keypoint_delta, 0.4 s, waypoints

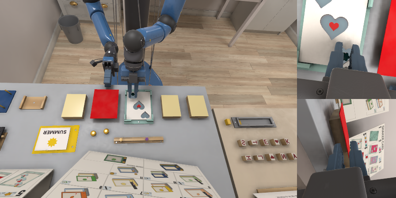R -135 572 388, 4 0 -100, 0 -100 0, 14. L -14 556 328, 1 89 -46, -100 -1 -4, 15. Base. Camera 1459, 9 87 48, 99 -10 0

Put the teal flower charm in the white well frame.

R500500500500499500500499500 L499508501507500500498499500 B500500500
